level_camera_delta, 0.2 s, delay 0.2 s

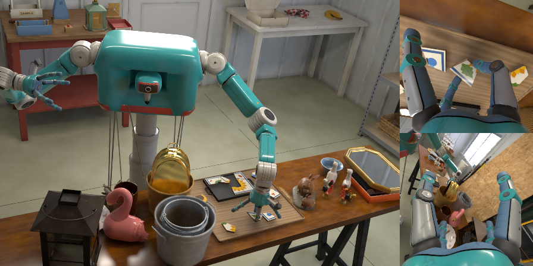R -424 777 1486, 99 7 -15, -16 5 -99, 126, tips 0 -73 123, 72 0 123, 0 72 123, -72 0 123. L 354 1177 1376, 0 100 1, -8 1 -100, 34, tips 0 25 123, 90 0 113, 0 -23 123, -92 0 113. Base. Camera 1215, 6 51 86, 99 -11 0

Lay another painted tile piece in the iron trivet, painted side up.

R500500501500500500500 L469468593504474500485t500497500i500500500m500503499r500500500 B500500500
